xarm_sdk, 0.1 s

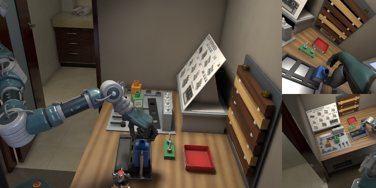R 341 -682 159, 2 0 -100, 68 -74 1, 40, tips 15 20 124, 23 74 125, 6 74 125, -10 39 64, -22 39 58. Base. Camera -174 -1245 750, 59 66 -47, 75 -66 2
arm.set_servo_cartesian([340.6, -681.7, 158.8, 179.2, -0.5, 42.7])
arm.set_gripper_position(350)
arm.move_thumb(14.8, 19.5, 124.3)
arm.move_index(23.3, 73.8, 124.9)
arm.move_middle(5.9, 74.3, 125.2)
arm.move_ring(-10.1, 39.2, 64.4)
arm.move_little(-21.6, 39.1, 58.1)
base.move(0.0, 0.0, 0.0)

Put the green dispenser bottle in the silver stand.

arm.set_servo_cartesian([355.9, -661.4, 180.9, 179.3, -0.3, 47.3])
arm.set_gripper_position(351)
arm.move_thumb(14.9, 19.2, 124.3)
arm.move_index(23.3, 73.9, 124.9)
arm.move_middle(5.9, 74.5, 125.1)
arm.move_ring(-10.1, 40.0, 64.9)
arm.move_little(-21.1, 39.1, 59.2)
base.move(0.0, 0.1, 0.0)
